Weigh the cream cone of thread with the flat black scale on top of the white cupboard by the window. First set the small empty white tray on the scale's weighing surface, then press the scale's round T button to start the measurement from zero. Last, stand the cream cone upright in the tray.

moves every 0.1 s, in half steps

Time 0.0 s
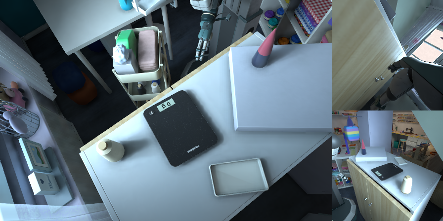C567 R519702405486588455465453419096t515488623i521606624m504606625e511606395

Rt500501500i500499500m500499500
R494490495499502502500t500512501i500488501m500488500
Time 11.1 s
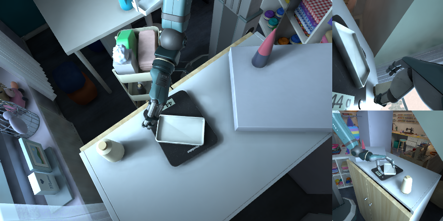C567 R468642305448572454507450414070t515504624i521589626m504589625e511546403

R501514498
R501530498
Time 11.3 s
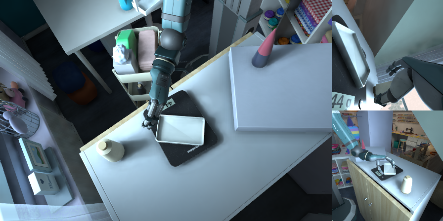C567 R469643305448572454507450414070t515504624i521589626m504589625e511547403

R501534498
R500532500
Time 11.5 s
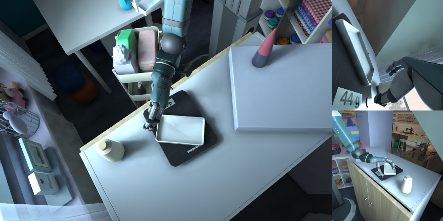C567 R469647304448572454507450414070t515504624i521589626m504589625e511550402

R500524500
R502518501
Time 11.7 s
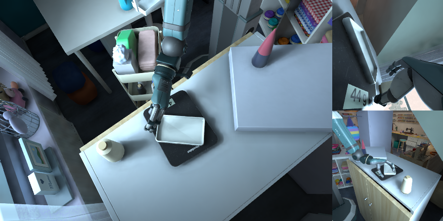C567 R469649304448572454507450414070t515504624i521589626m504589625e510552401

R500512500
Rt503498500
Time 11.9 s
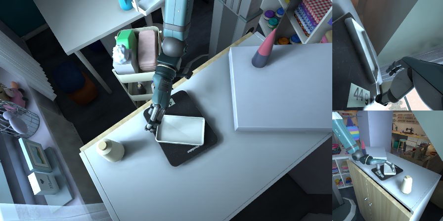C567 R469650305448572454507450414067t512507624i521589626m504589625e510552401

Rt504496500
R501508498t505495500
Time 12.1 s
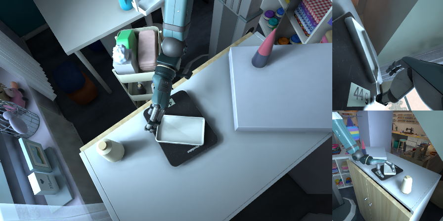C567 R468650305448572454507450414067t512508624i521589626m504589625e510552401

R501504498t505489500i500505500m500505500
R501484498500500500500t507479499i500513500m500517500
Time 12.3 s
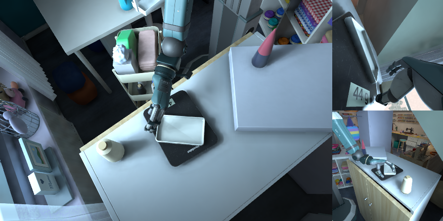C567 R468649304448572454507450414071t513506624i521592626m504592626e510552401

R498460495501500503500t507476497i500513499
R488446484509496509500t506477494
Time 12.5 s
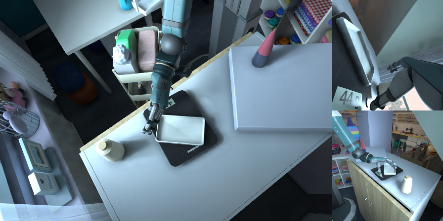C567 R468645304447572455508452413096t518488623i521602626m504604626e511549402

R475444472519494517500t500491497i500504499
R466458463523492521500t497501500
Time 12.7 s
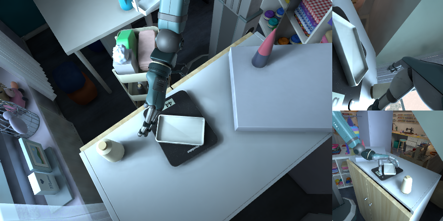C567 R465639300443571459514459410096t519482620i521601626m504606625e511547403

R461474459527490523500t496506502
R461488459527488523500t497505502
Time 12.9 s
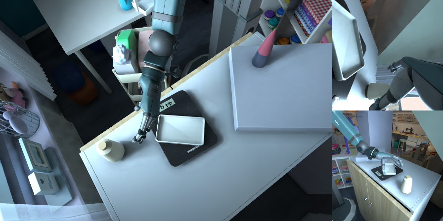C567 R460637296439570464520470407096t516486622i521604625m504606625e510547403

R461490459527488523500
R461494459527486523500
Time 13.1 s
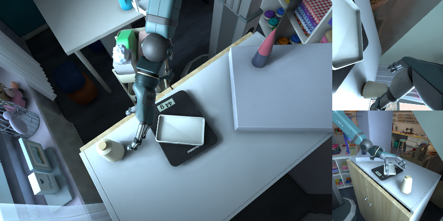C567 R456636292434568468527482405096t515487623i521604625m504606625e509551402

R463494460525486522500
R469494466521488518500
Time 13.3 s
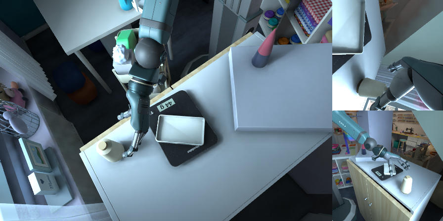C567 R453636289431566471532491406096t515487623i521604625m504606625e508555400

R476494474516490514500
R488496488
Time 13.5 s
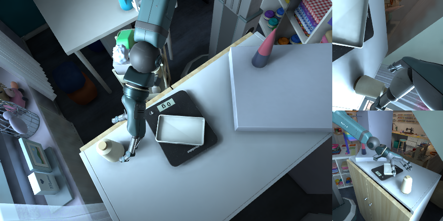C567 R450635285429564472536500407096t515487623i521604625m504606625e507560399

R497498497503498503500
hold
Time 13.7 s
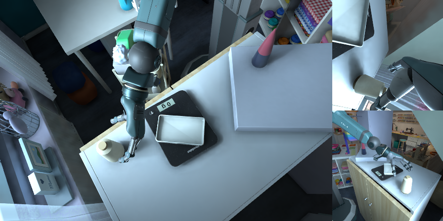C567 R449635285428564472536500407096t515487623i521604625m504606625e507560399

hold
hold
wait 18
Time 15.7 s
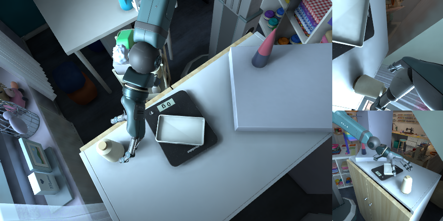C567 R450635285428564472536500407096t515487623i521604625m504606625e507560399

R496502498t500503501i500499500m500499500
R485516495500502500500t500517502i500488501m500488500
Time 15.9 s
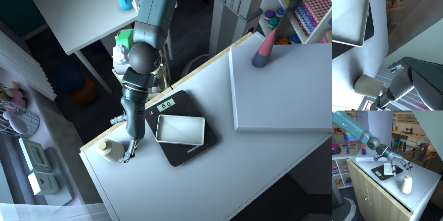C567 R449635285428564472536500407096t515489623i521602625m504605625e507561398

R470530489499504497500
R461538485499504497500m500489499
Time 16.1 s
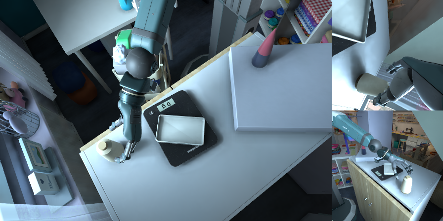C567 R445639284428565474534500406077t515502625i521592626m504595625e506566397

R462538483500504500500t500508499i500493499m500488500
R466532487t500509499i500491499m500488500
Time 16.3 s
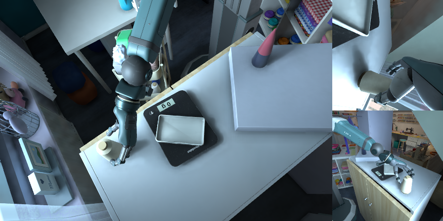C567 R441643282428565475533500406068t515506625i521589626m505589625e504574396

R473524492499502502500t500511499i500490499m500488500
R485512495t500512500i500489500m500488500
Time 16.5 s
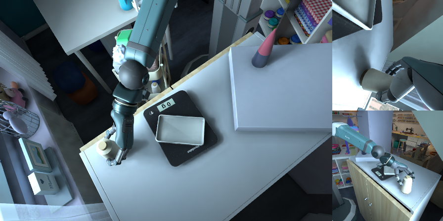C567 R439645281428564475532500405054t515513624i521582625m505582625e503581396

Rt500501500i500499500m499500500
R500498500498500499500t501506500i500496500m500499500
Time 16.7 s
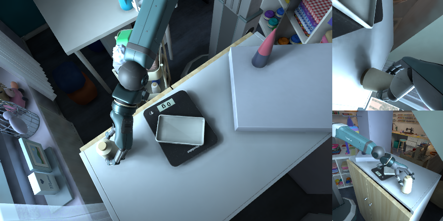C567 R438646281428564475532500405051t515514624i521580625m504580625e502583396

Rt501513498i500492499m500498499
Rt501520497i499487499m500493499
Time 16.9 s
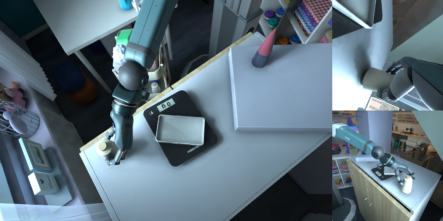C567 R438645281428564475532499405047t515517624i521579625m504579625e502583396

hold
Rt501519497i499485498m500492499
hold
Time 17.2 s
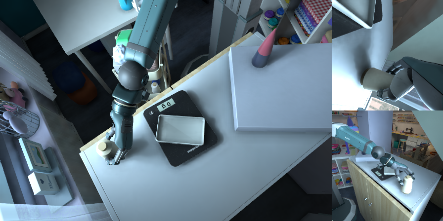C567 R438645281428564475532499405046t515518624i521578626m504578625e502583396

hold
Rt501519496
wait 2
R501484503
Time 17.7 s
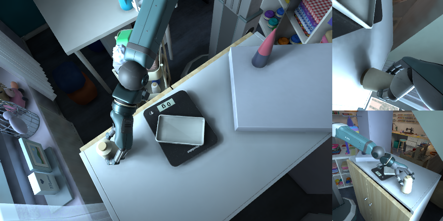C567 R438645281428564475532499405046t515517624i521578626m504578625e502583396

R503466503
R506450507
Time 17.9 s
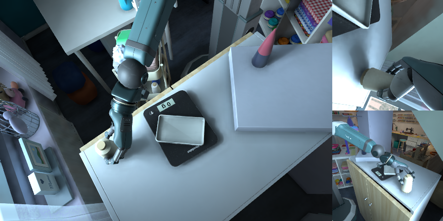C567 R439643281428564475532499405046t515517624i521578626m504578625e503579396

R509444509
R511446509
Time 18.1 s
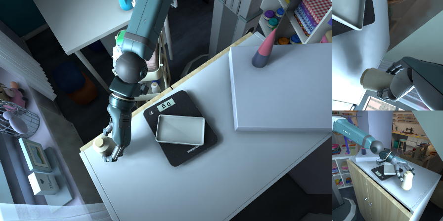C567 R440636282428564475532499405046t515517624i521578626m504578625e503572397

R511456509
R508474508
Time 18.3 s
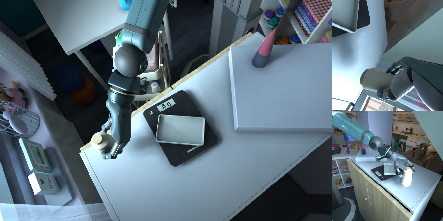C567 R441633283428564475533499405046t515517624i521578626m504578625e504567398

R503490503
hold
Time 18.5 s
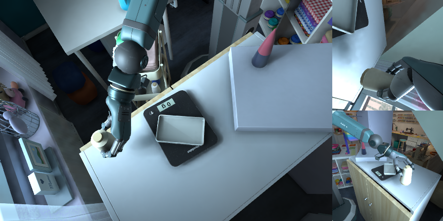C567 R441630284428565474533499405046t515517624i521578626m504578625e504565398

hold
R519498506502498501500
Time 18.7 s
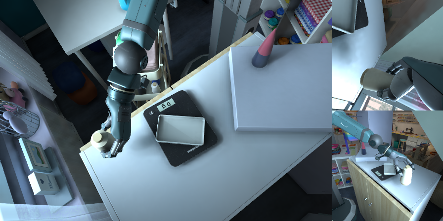C567 R441630283428565475533499405046t515517624i521578626m504578625e504565398

R543496512500494500500
R565494520500492500500
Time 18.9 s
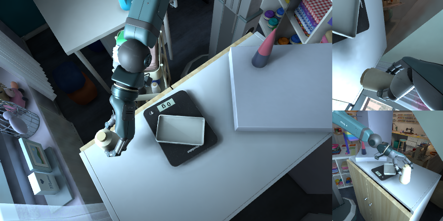C567 R444630284428565474534500406046t515517624i521578626m504578625e506561399

R579496524500492500500
R589496526500490500500
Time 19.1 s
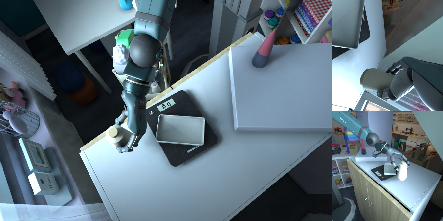C567 R452630286429564472537500407046t515517624i521578626m504578625e509554400

R593496528500490500500
R596496530500488500500
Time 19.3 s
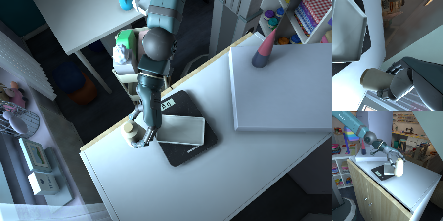C567 R461630289430564469540499408046t515517624i521578626m504578625e513547402

R599496529501488498500
R595496527503488499500
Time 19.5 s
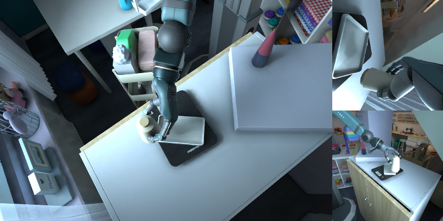C567 R474629293432564465545499411046t515517624i521578626m504578625e518542404

R587498526502488501500
R574510522500490500500
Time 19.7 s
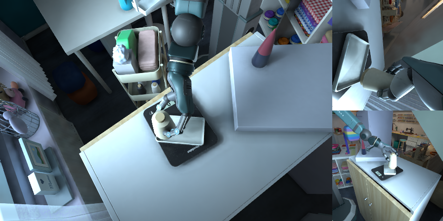C567 R484629295433564462549500413046t515517624i521578626m504578625e521537406

R560526518501492498500
R537538510
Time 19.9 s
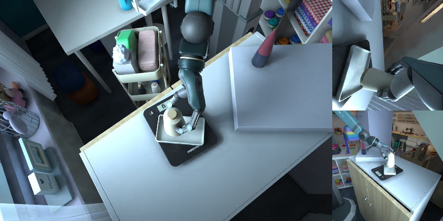C567 R490631297435564460552499414046t515517624i521578626m504578625e524536406

R516544503500498500500
R504538500
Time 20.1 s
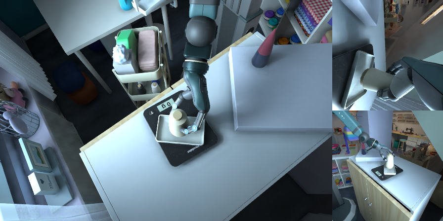C567 R492636298435564460553499415046t515517624i521578626m504578625e524538404

R502526501
R502514501
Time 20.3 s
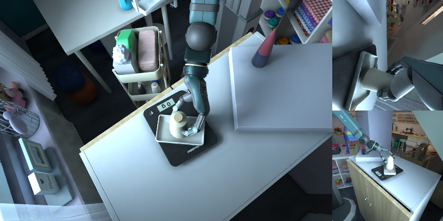C567 R492639298435564459553499415046t515517624i521578626m504578625e524540403

hold
hold
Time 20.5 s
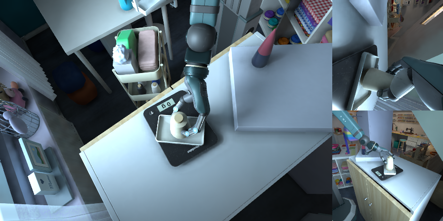C567 R493640298435564459553499415046t515517624i521578626m504578625e524541403

hold
R499500502t500510498i500493499m500497499
Rt500501500i500499500m500499500
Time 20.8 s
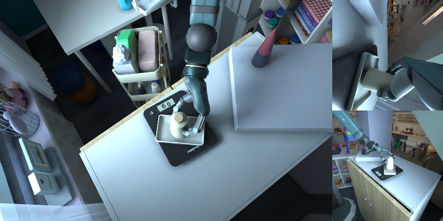C567 R493640298435564459553499415046t515517624i521578626m504578625e524541403

R500502500t500498500i500502500m500502500
R500500500t500496500i500504500m500504500
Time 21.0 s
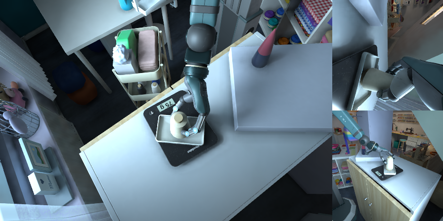C567 R493640298435564459553499415049t515515624i521579626m504579625e524541403

R503496503t500489500i500511500m500511500
R508490506500498500500t501477500i500522500m500522500
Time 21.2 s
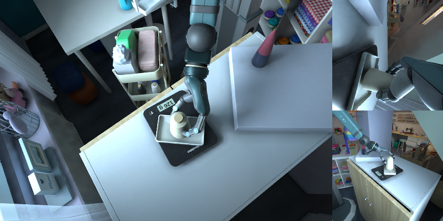C567 R493640298435564459553499415052t515514624i521581626m504581625e524540403

R516482509t501478499i500521499m500524499
R520476513500498500500t500483498i500513499m500517500
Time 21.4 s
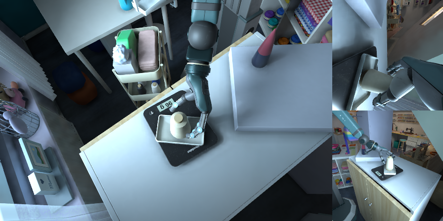C567 R494638299436564459553499415089t515496625i521601626m504599626e525539404

R525468518500496500500t500492498i500505498
R530462520500496500500m500502500
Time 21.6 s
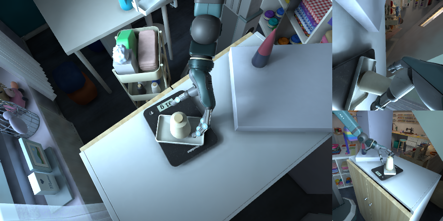C567 R496636300436564458554499416096t515490624i521603625m504605625e526536406

R535452524500494500500
R539446526500494500500
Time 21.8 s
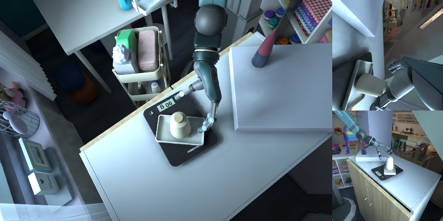C567 R500632302437564457556499417096t515488623i521605624m504606626e528531409

R539442526500494500500
R537444525501494498500
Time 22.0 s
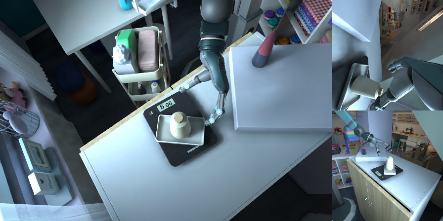C567 R505624305438564455558499418096t515488623i521605624m504606625e530526413

R530452520
R523462517500496500500
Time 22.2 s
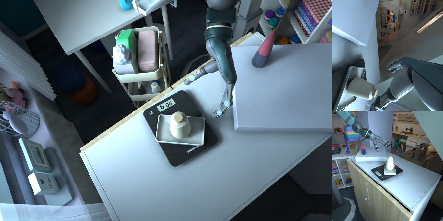C567 R509618308439564454559499419096t515488623i521605624m504606625e532522417

R514478508
hold
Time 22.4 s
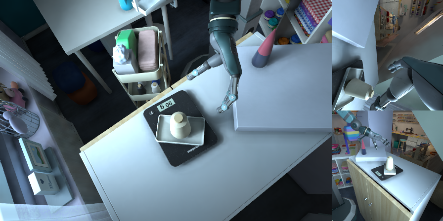C567 R510616309439564453560499420096t515488623i521605624m504606625e533520420

hold
hold
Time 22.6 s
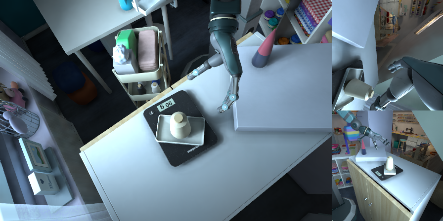C567 R510616309439564453560499420096t515488623i521605624m504606625e533520420

hold
hold
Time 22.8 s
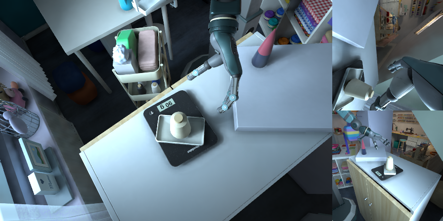C567 R510616309439564453560499420096t515488623i521605624m504606625e533520420

hold
hold
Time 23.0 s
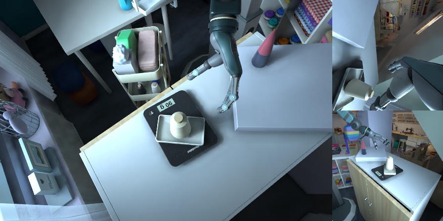C567 R510616309439564453560499420096t515488623i521605624m504606625e533520420

hold
hold
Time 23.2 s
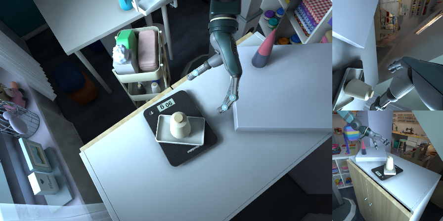C567 R510616309439564453560499420096t515488623i521605624m504606625e533520420

hold
hold
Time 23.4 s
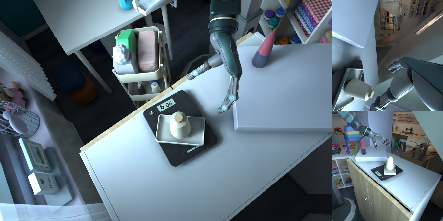C567 R510616309439564453560499420096t515488623i521605624m504606625e533520420

done
